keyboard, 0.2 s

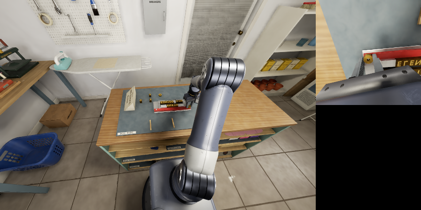R 240 610 529, 0 100 0, -96 0 -29, 27. Base. Head -6 49. Camera 655, 0 75 66, 100 0 0

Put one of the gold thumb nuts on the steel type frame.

> z15
